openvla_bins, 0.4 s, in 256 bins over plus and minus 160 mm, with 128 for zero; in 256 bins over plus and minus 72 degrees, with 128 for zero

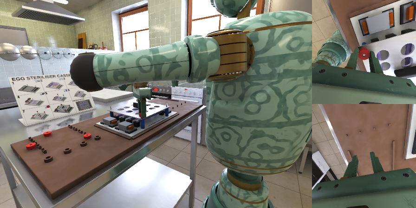R 139 -139 1117, 3 97 26, -60 22 -77, 34. L -61 44 694, 3 97 26, -39 -23 89, 29. Base. Camera 323, -3 -97 -26

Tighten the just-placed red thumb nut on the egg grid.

128 128 128 128 128 128 78 128 128 128 130 213 151 45 128 128 128
